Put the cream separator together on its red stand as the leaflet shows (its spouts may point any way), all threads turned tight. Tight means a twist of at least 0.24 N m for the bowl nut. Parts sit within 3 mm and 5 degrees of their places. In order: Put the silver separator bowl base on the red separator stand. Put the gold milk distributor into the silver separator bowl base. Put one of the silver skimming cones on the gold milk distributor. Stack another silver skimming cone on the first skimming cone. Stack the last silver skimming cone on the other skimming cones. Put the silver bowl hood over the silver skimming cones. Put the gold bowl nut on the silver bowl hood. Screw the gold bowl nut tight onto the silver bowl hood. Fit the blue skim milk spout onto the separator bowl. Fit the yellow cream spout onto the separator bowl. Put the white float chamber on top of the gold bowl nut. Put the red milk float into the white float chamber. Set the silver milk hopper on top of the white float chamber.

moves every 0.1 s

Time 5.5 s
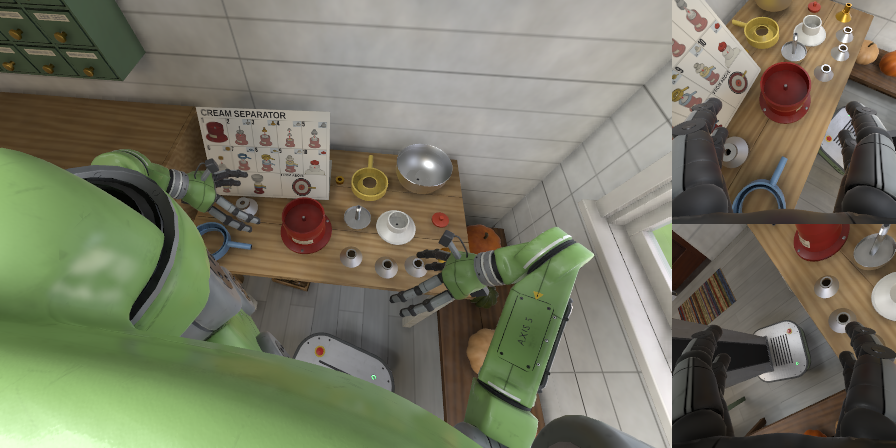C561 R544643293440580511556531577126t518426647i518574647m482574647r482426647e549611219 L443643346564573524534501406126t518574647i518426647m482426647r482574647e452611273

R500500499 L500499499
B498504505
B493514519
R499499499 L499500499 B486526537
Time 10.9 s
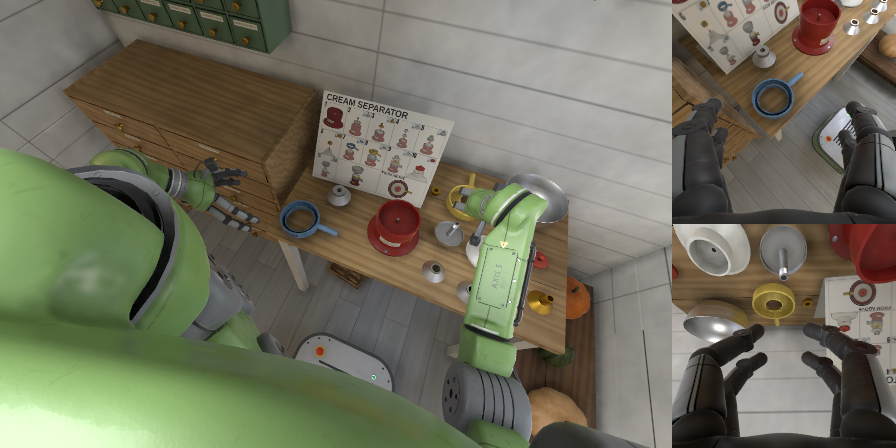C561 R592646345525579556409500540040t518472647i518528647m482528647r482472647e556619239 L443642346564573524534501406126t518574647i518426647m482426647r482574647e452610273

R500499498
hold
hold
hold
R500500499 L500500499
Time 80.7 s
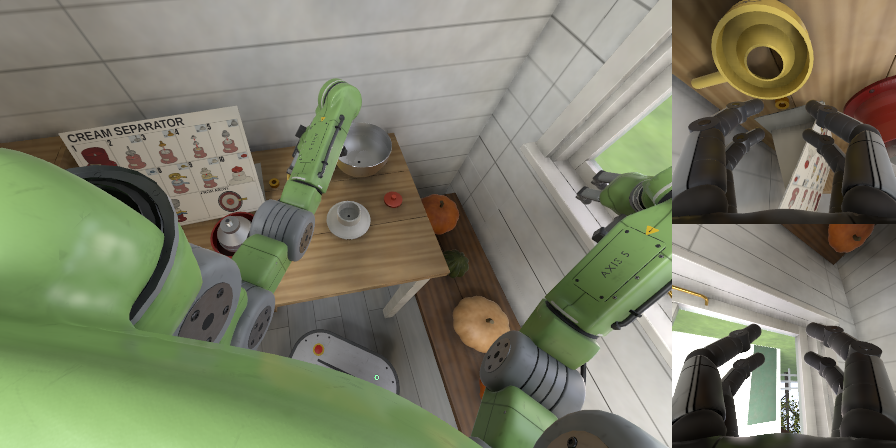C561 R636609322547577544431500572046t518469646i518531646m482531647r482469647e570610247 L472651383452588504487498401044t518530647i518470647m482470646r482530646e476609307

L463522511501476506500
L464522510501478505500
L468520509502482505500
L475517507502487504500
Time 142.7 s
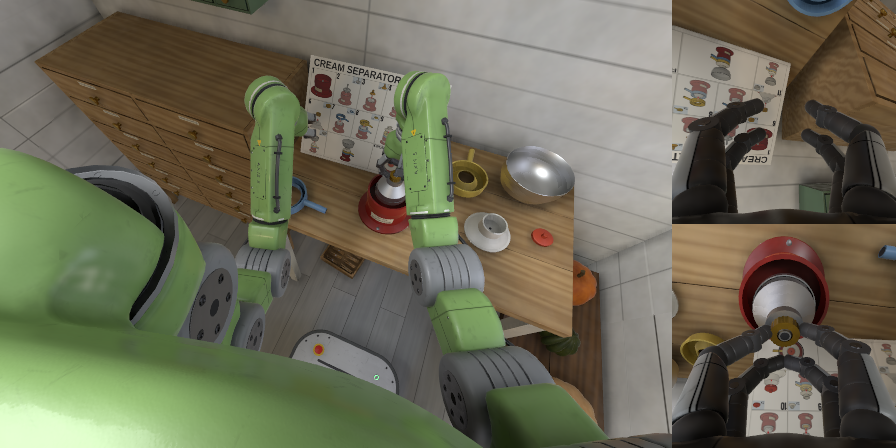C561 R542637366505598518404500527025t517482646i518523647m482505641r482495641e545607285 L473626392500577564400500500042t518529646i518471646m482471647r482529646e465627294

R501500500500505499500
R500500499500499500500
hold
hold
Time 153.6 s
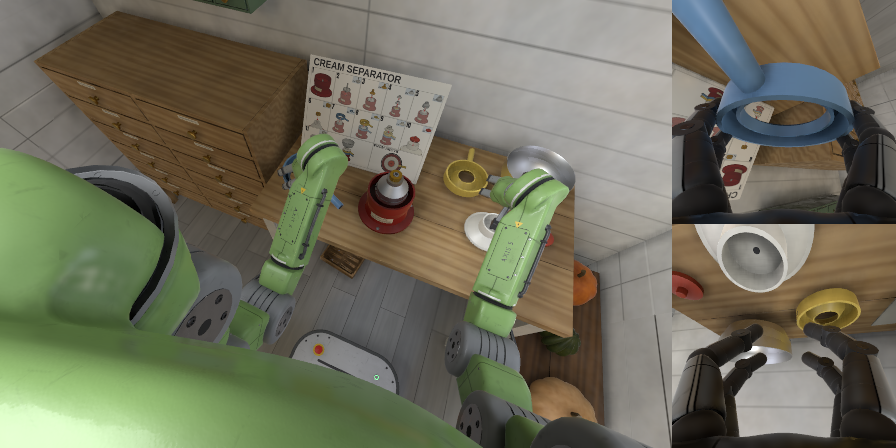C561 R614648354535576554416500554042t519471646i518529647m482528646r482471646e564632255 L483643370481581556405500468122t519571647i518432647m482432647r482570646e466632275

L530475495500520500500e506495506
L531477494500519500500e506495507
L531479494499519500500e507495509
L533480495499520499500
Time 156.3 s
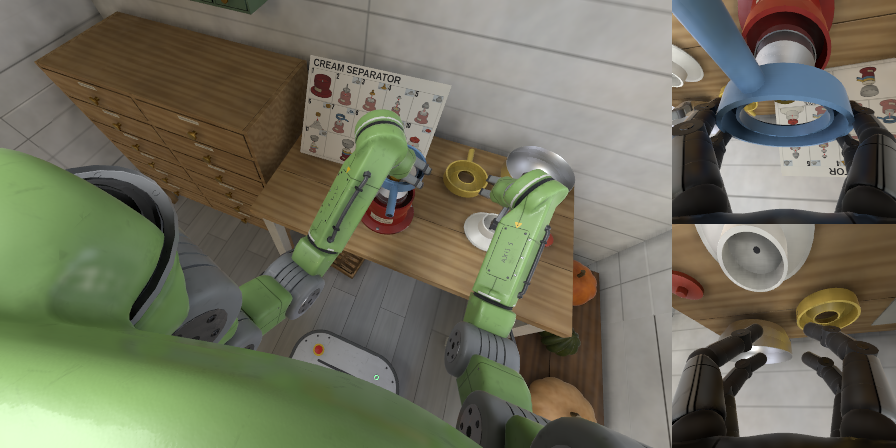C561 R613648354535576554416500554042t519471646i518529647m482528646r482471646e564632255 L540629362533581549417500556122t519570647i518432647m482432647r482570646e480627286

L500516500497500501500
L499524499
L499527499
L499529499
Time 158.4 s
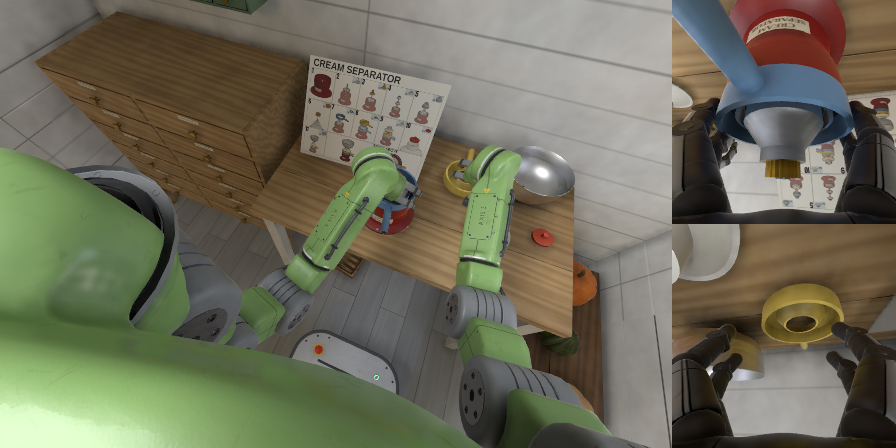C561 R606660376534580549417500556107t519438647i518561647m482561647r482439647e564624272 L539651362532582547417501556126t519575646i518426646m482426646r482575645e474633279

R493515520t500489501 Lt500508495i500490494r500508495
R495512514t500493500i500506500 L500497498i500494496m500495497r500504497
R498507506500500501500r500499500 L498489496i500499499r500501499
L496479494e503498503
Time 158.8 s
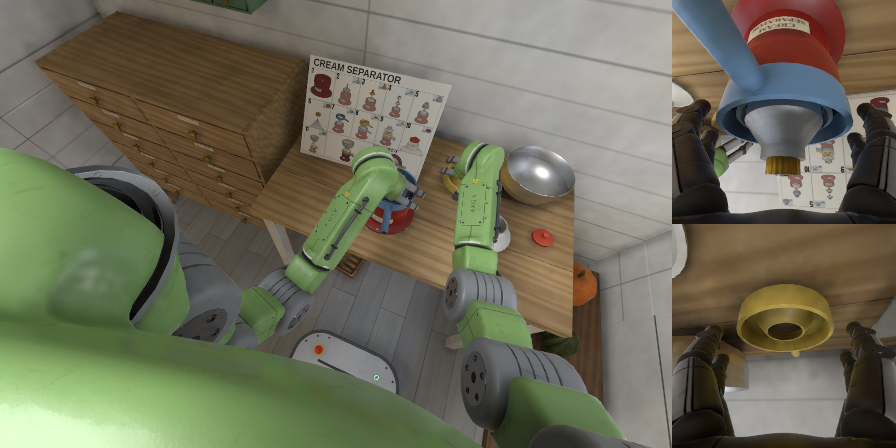C561 R603665383534581548418500557126t519426647i518574647m482574646r482426647e564620278 L539649361532582547417501556126t519583641i518417641m482417641r482583641e474633279

L491472495501499500500e503496504
L486469498501497500500e503495506
L476467505501494499500
L467469511501491500500
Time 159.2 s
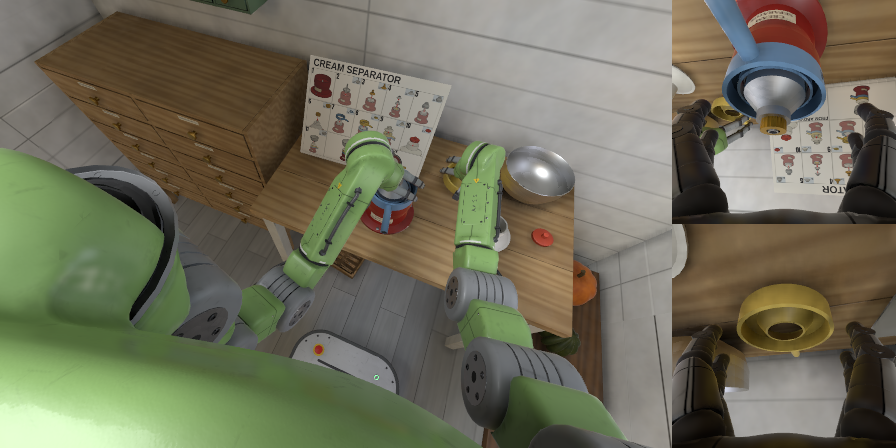C561 R604665383533581548418500557126t519426647i518574647m482574646r482426647e564621278 L533637361531581549415501553126t519583641i518417641m482417641r482583641e474631281

L460475517501489500500
L456481520501489500500
L454490522501488500500
L454498523502487500500
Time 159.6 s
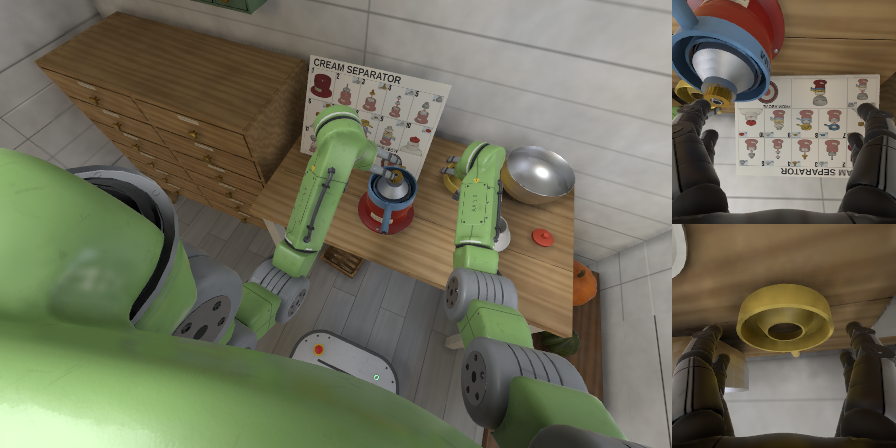C561 R604665383533581548418500557126t519426647i518574647m482574646r482426647e564621278 L515629369523581554408501539126t519583641i518417641m482417641r482583641e472628284

L455507523503487500500
L456513523503487500500
L457519522502486500500
L459523521502487500500
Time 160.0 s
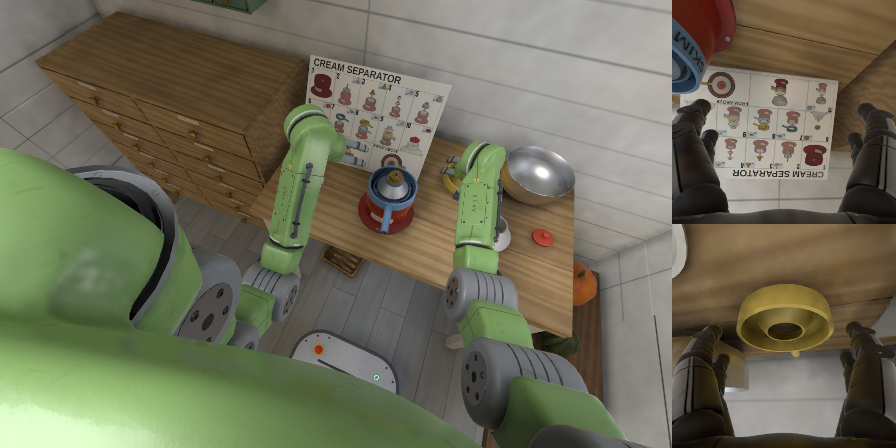C561 R604665383533581548418500557126t519426647i518574647m482574646r482426647e564621278 L497634379513579560402501521126t519583641i518417641m482417641r482583641e468631283

L461525520502488500500
L462525520503489501500
L466523517502491501500
L471519514502493500500
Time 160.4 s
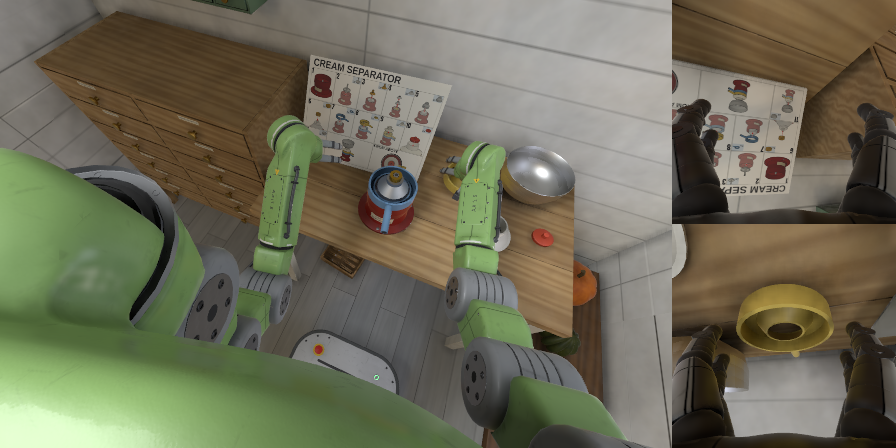C561 R604665383533581548418500557126t519426647i518574647m482574646r482426647e564621278 L481644388504578563400500506126t519583641i518417641m482417641r482583641e464633283

L477513511502495500500
L482508508501496501500
L490503504
L497501501
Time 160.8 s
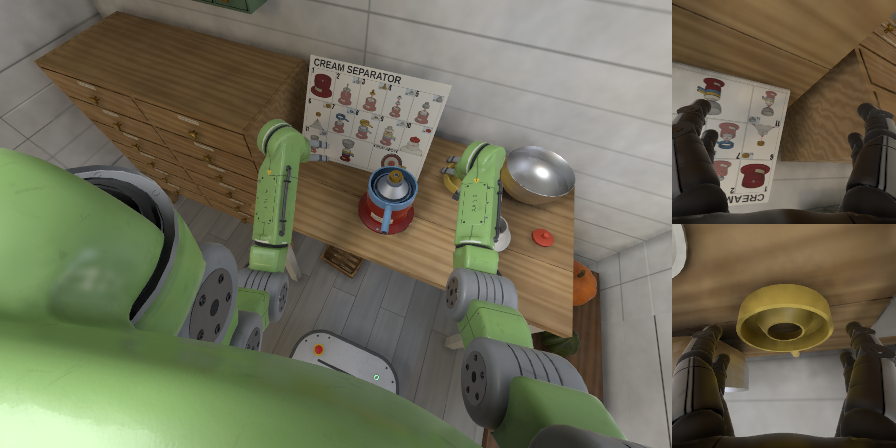C561 R604665383533581548418500557126t519426647i518574647m482574646r482426647e564621278 L473648392500577564400500500126t519583641i518417641m482417641r482583641e463634283

hold
L500499499
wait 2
Rt500499499i500502499m500501499r500498499
Rt500491495i500509496m500509496r500491496
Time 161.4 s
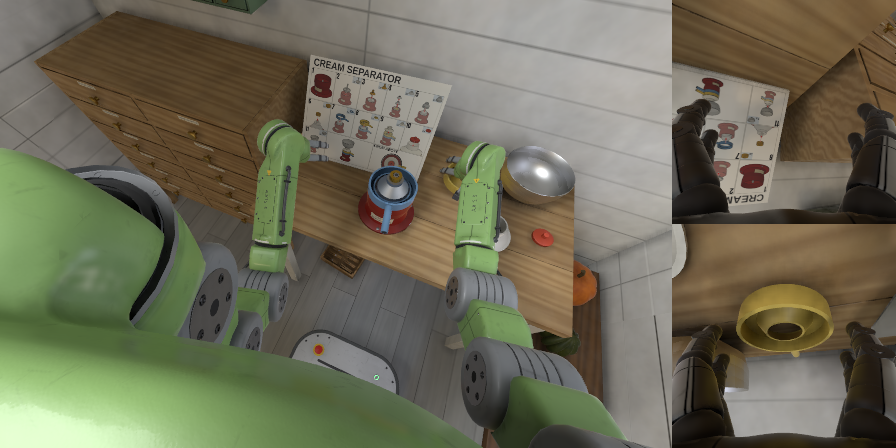C561 R604665383533581548418500557126t519426647i518574647m482574646r482426647e564621278 L473649392500577564400500500126t519583641i518417641m482417641r482583641e463634283

Rt500482488i500519489m500519489r500481489
Rt500477483i500524484m500525484r500476484
Rt500481484i500521485m500521485r500479485
Rt500489490m500513490
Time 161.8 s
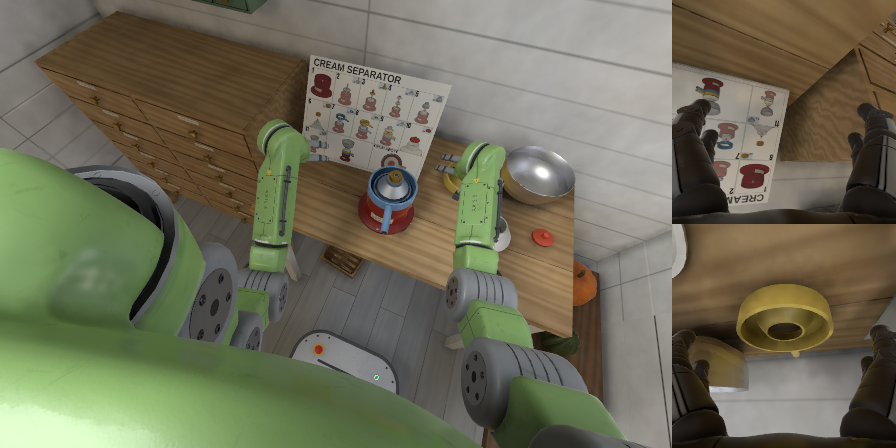C561 R604665383533581548418500557126t519403631i518596633m482597633r482404633e564621278 L473649392500577564400500500126t519583641i518417641m482417641r482583641e463634283

Rt500496496
hold
hold
R503506504t500506505i500494504m500493504r500507504
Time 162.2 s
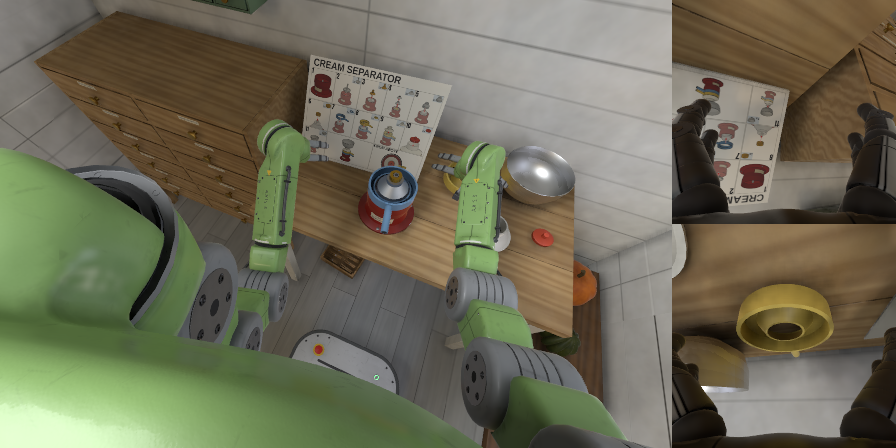C561 R604665383533581548418500557126t519400627i518602629m482602629r482398629e564621278 L473649392500577564400500500126t519583641i518417641m482417641r482583641e463634283

R506513508500499499500t500512510i500488508m500487508r500513508
R507517510i500487508
R507517509t500507505i500489507m500489507r500511507
R507514508t500500501i500501498m500499500r500501500
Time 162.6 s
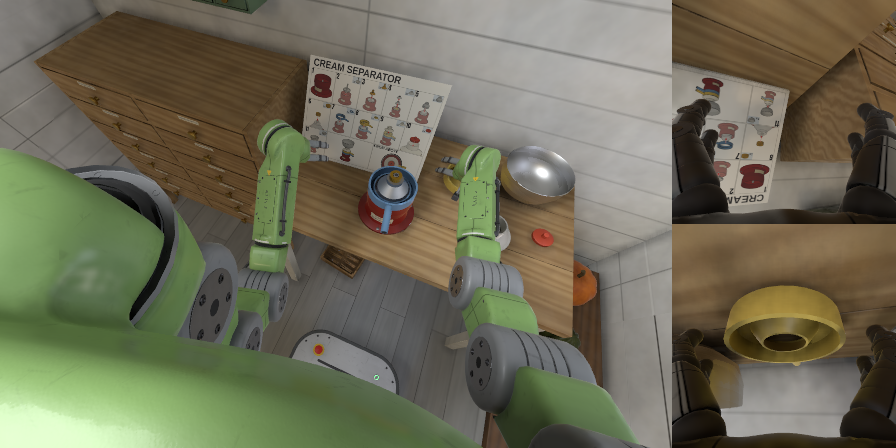C561 R607673387534581548417501557126t519411637i518589637m482588638r482412638e566617282 L473649392500577564400500500126t519583641i518417641m482417641r482583641e463634283

R505511506t500500501i500499501m500499501r500501501
R503506503t500510505i500483508m500484507r500516507
R501502500t500501500i500498501m500500501r500500501
Rt500499499m500502499r500498499
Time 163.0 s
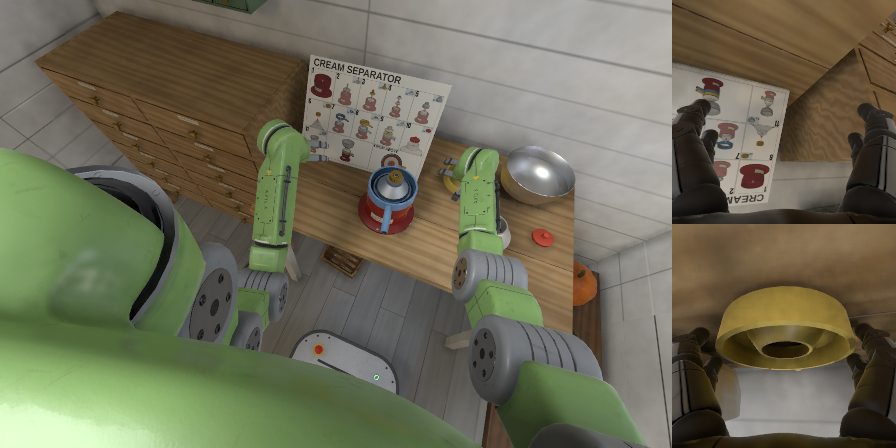C561 R608675389534581548417501556126t519415639i518582641m482582641r482418641e567615284 L473649392500577564400500500126t519583641i518417641m482417641r482583641e463634283

Ri500508496
Rt500501501i500500501m500499501r500501501
Rt500508505i500492506m500491506r500509506
Rt500513509i500488508m500488508r500512508
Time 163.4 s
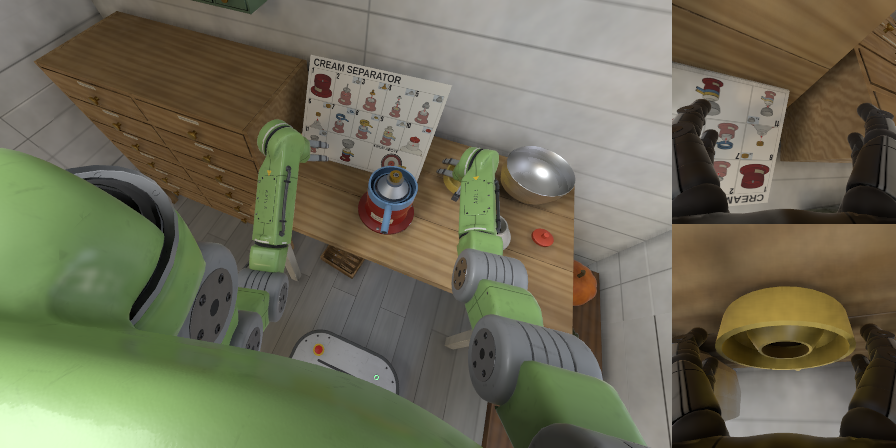C561 R608675389534581548417501556126t519416640i518584641m482583641r482417641e567615284 L473649392500577564400500500126t519583641i518417641m482417641r482583641e463634283

Rt500511507i500488507m500488506r500512506
Rt500509505i500487505m500488504r500512504
Rt500508502i500487502m500488502r500512502
Rt500507501i500492501m500498501r500507501
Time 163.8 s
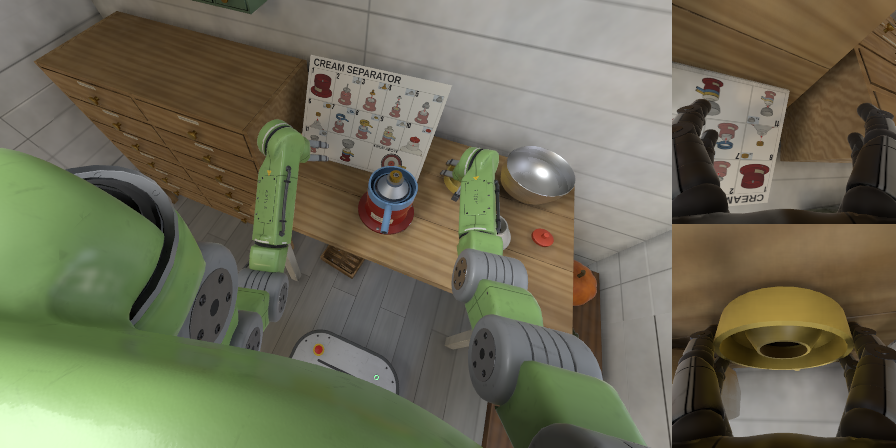C561 R608675389534581548417501556126t519427647i518571646m482571646r482427645e567615284 L473649392500577564400500500126t519583641i518417641m482417641r482583641e463634283

Rt500501499i500499500m500498501r500503501
Rt500503501i500484505m500483505r500518505
Rt500512504i500467507m500465506r500532506
R499498499t500521505i500457505m500456504r500543505
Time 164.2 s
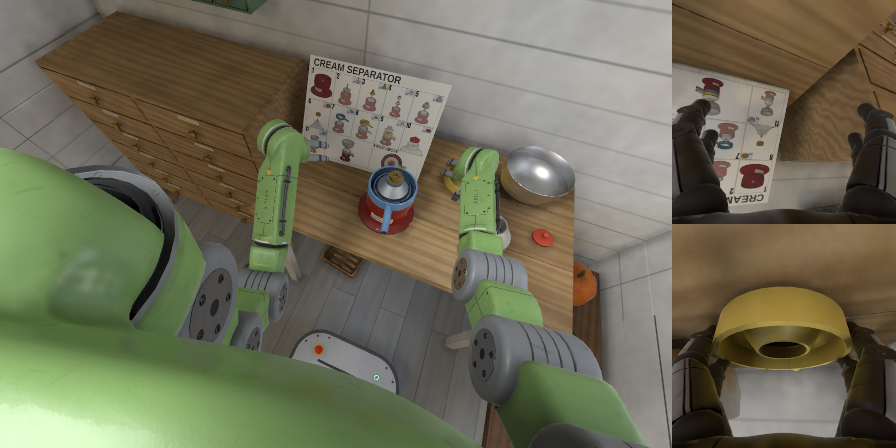C561 R608675389534581549417501556125t519427646i518569647m482569647r482428646e567615284 L473649392500577564400500500126t519583641i518417641m482417641r482583641e463634283

R499490498t500522505i500460504m500460503r500545505
R498481496500499500500i500462504
R495474489500498500500m500462503
R491471481500496500500r500544505
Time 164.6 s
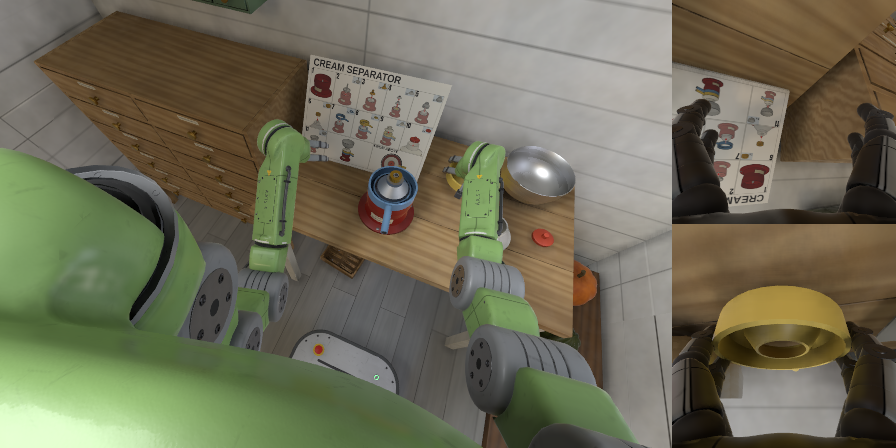C561 R606668386533581549416501555125t519428646i518568647m482568647r482428646e566617281 L473649392500577564400500500126t519583641i518417641m482417641r482583641e463634283

R486466473500494500500
R483461469500493500500
R480460467500491500500
R478461468500490500500
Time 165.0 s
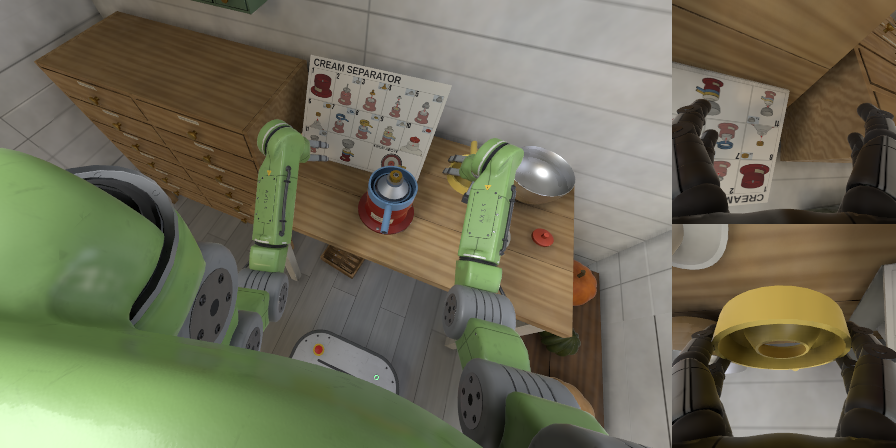C561 R599652374527580553410501545125t519428646i518568647m482568647r482428646e563624271 L473649392500577564400500500126t519583641i518417641m482417641r482583641e463634283

R475462469500490500500
R472462471499490501500
R469464473499490501500
R466465476499489500500
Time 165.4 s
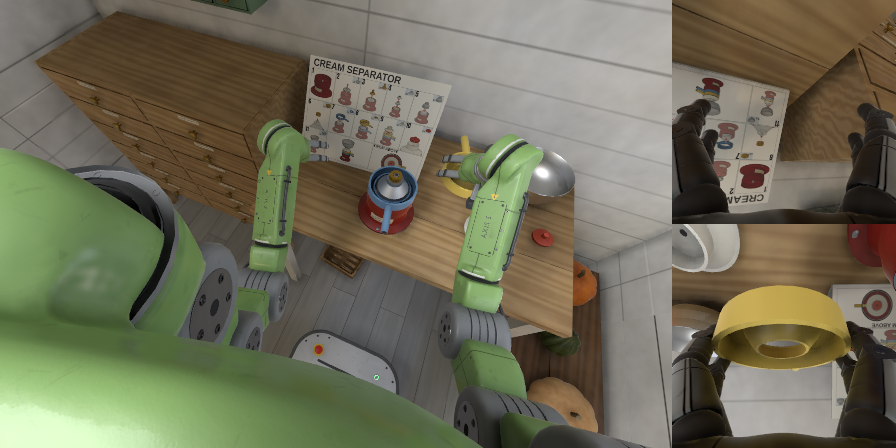C561 R586637362519580556405500531125t519428646i518568647m482568647r482428646e560626263 L473649392500577564400500500126t519583641i518417641m482417641r482583641e463634283

R461468479499489500500
R457471484499489500500t499522505m501463504r500545505
R453476490500489500500
R450481496500490501500
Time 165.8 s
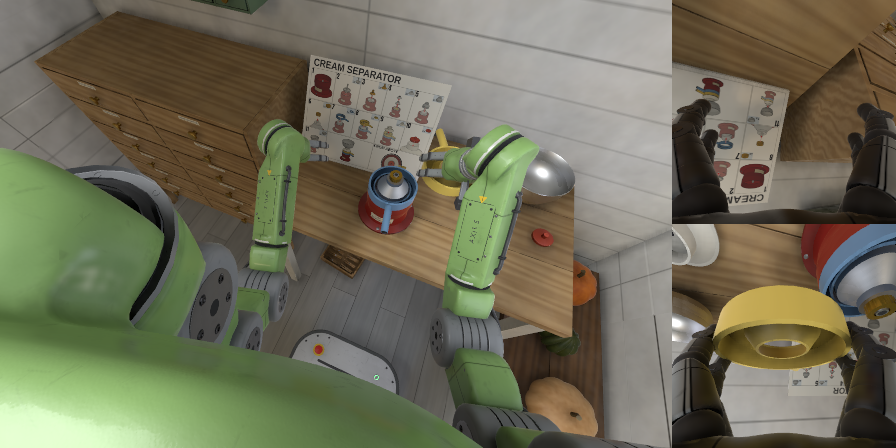C561 R568626357510580559401501516125t519428647i518569647m482568647r482428646e556625261 L473649392500577564400500500126t519583641i518417641m482417641r482583641e463634283

R447488501499490501500
R448493506499491500500
R453501509500492500500
R459506509500493501500
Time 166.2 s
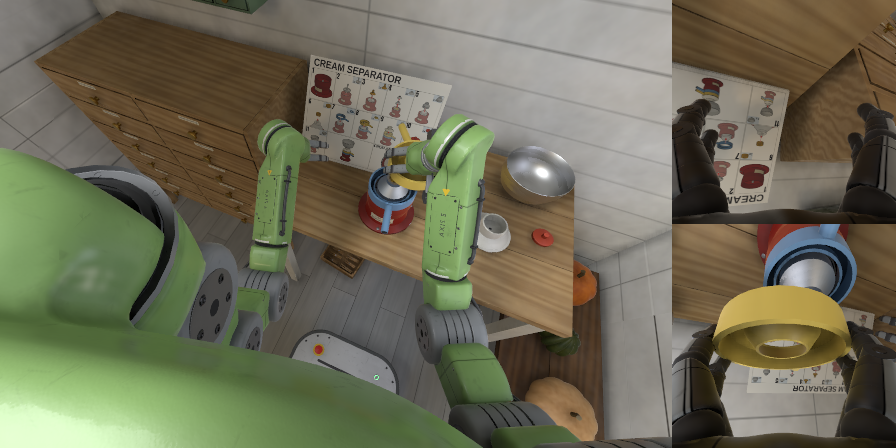C561 R547624360503581559400501504125t519428647i518569647m482569647r482428646e549623264 L473649392500577564400500500126t519583641i518417641m482417641r482583641e463634283

R471511506500495501500
R483512504501497501500
R493508501
Rt498523505i501462504m501463504r501545505
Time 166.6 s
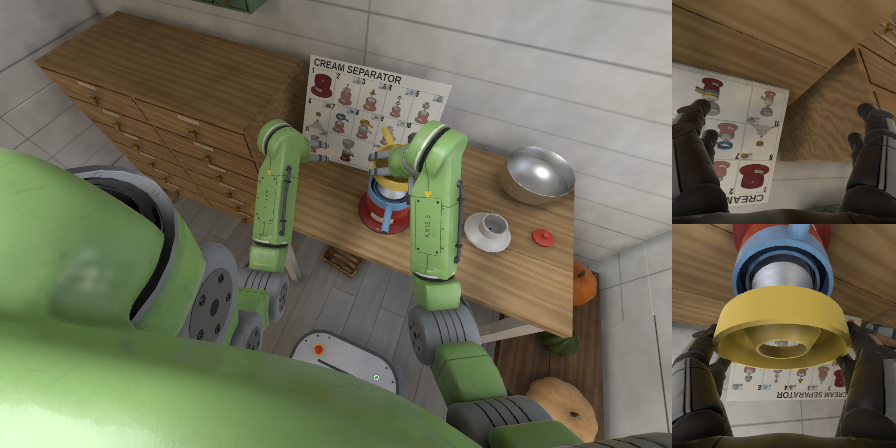C561 R540629362500581559400500500125t519428647i518569647m482569647r482428646e547624264 L473649392500577564400500500126t519583641i518417641m482417641r482583641e463634283

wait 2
R500499499
Ri501462504m501463503r501545504
R500503499
R500510498499500499500
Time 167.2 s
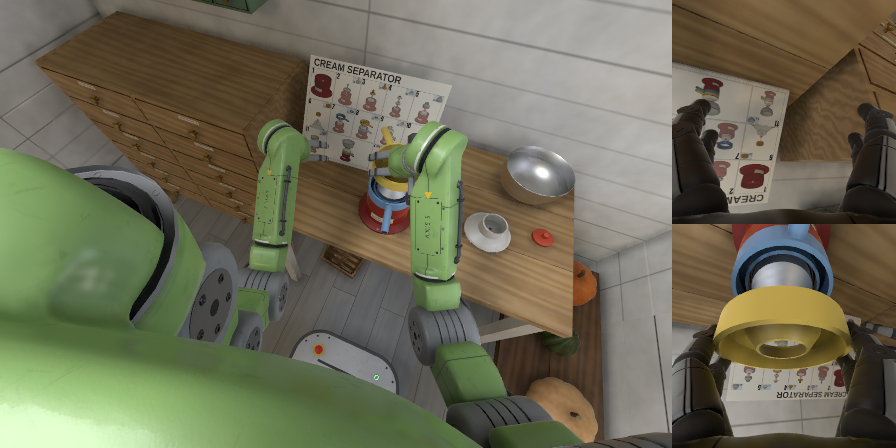C561 R540629362500581559400500500125t519428647i518569647m482569647r482429646e547625264 L473649392500577564400500500126t519583641i518417641m482417641r482583641e463634283

R499518498
R499523498
R500523498
R500518498
